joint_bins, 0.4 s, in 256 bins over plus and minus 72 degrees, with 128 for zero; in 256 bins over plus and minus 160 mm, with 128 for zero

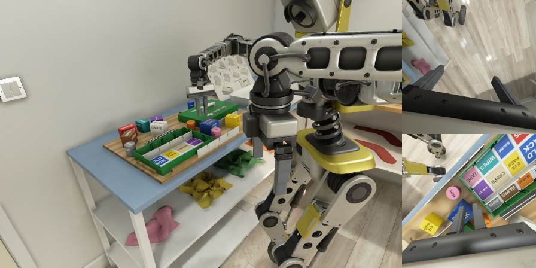R joints 104 66 -107 118 -83 81 -50, 377 -255 142, -1 9 -100, 98 20 0, 18. L joints 3 109 11 126 113 -90 37, 305 343 247, 0 0 -100, 0 100 0, 110. Torso joints 416. Base. Camera 447 716 519, -5 -90 -44, -99 10 -9

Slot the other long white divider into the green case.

128 128 128 136 135 134 63 49 128 128 128 128 128 128 128 255 127 128 128 128
